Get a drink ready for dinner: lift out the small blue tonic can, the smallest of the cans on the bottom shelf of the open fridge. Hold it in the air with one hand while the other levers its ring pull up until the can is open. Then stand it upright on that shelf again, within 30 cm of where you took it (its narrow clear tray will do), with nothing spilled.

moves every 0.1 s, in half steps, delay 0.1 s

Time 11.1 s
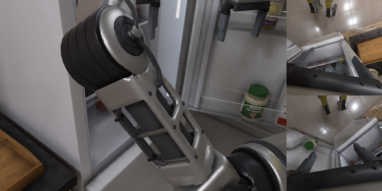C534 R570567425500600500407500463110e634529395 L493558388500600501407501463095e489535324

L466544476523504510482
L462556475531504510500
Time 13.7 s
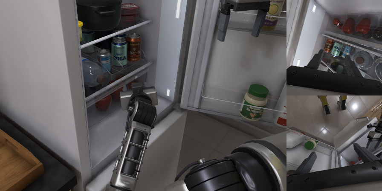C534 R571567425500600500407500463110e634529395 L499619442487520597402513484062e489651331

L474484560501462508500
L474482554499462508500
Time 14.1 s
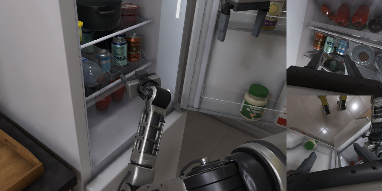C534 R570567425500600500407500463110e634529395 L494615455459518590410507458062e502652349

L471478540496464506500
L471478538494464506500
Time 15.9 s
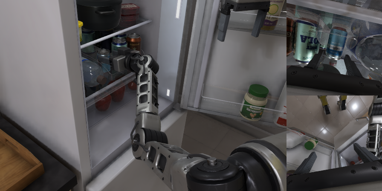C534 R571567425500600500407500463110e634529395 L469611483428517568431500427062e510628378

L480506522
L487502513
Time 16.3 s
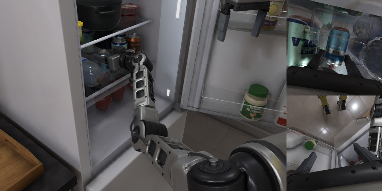C534 R571567425500600500407500463110e634529395 L465612487429517568431500428062e510623380

hold
L500502502
L498504502500500500496
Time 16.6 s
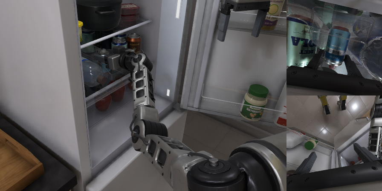C534 R571567425500600500407500463110e634529395 L465612487429517568431500428062e510623380

hold
L500500500500500500496
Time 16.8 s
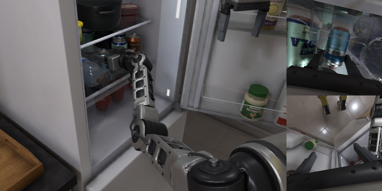C534 R570567425500600500407500463110e634529395 L465613487429517568431500428058e510623380

hold
L500500500500500500496
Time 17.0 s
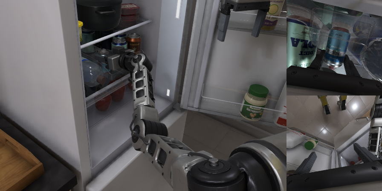C534 R570567425500600500407500463110e634529395 L465613487429517568431500428054e510623380

hold
L500500500500500500496
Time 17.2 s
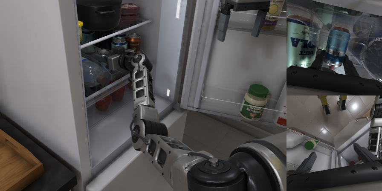C534 R571567425500600500407500463110e634529395 L465613487429517568431500428050e510623380

hold
L500498500500500500496
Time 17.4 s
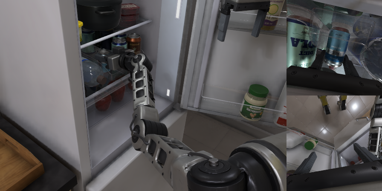C534 R570567425500600500407500463110e634529395 L465613487429517568431500428050e510623380

L504488498
R498500500500502500460 L509476491
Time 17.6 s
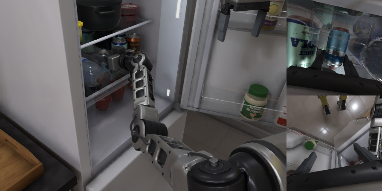C534 R570567425500600500407500463110e634529395 L465612487429517568431500428049e510623380

R490502501500508500460e492506507 L523466480e494510494
R480506501500516500460e485510513 L534466467
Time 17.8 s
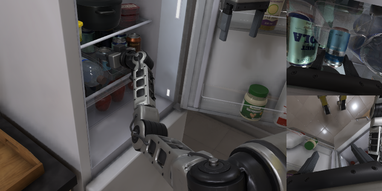C534 R570567425500600500407500464080e634529395 L466609486429517568431500428049e510623380

R470510502500526500460e475508510 L543472459
R464512501500532500463e466504500 L553480452
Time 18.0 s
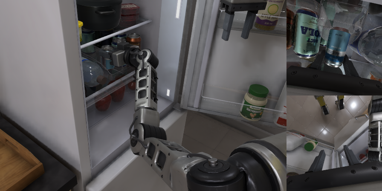C534 R567568425500600500404500471040e632530396 L470606482429517568431500428049e509625379

R462514501500532500500e462504497 L564488441
R460514501500532500500 L571494435
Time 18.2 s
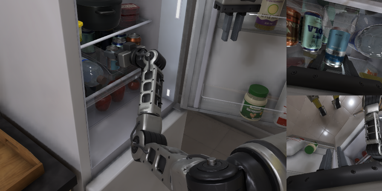C534 R563569425500600500401500483018e629530397 L476604476429517568431500428049e510630377

R460516503500532500500 L573500430500498500500
R458518501500532500500e463516511 L575506430
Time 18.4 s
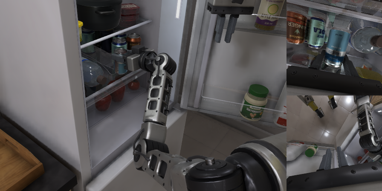C534 R559571425500600500400500496018e624531396 L484604468429517568431500428049e511635374

R452524500500534500500 L575514432500496500500
R448530500500534500500 L575520434
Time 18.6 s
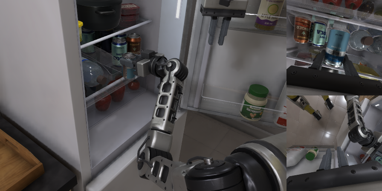C534 R554573425500600500400500508018e620532397 L493605461429518568431500427049e514640371

R444534500500532502500 L573522434500496500500e528536472
R442538500500532502500 L573524434500494500500e528534472
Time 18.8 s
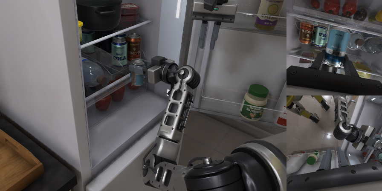C534 R546577425500600500403500524018e611536398 L503608452428518567432500426049e519646367

R446542500500532500500e452530506 L575526434e534532473
R452546502500530500500e459534511 L575526434502496500500e536532471
